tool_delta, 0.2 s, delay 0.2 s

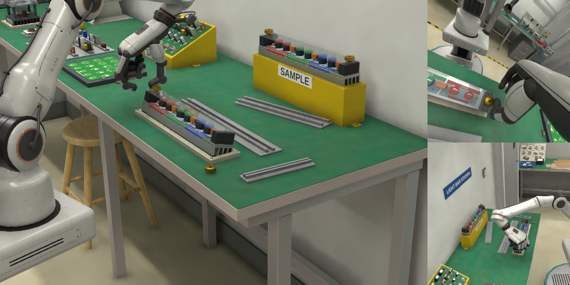R -217 621 1832, -1 100 -4, -92 -2 -38, 17, tips 23 39 155, 24 92 157, 9 62 105, -14 57 93, -30 56 84. Base. Camera 688, -1 39 92, 100 3 0

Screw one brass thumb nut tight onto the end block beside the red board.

R507502507498499502503t517496502i500500500m500500500l500500500 B500500500
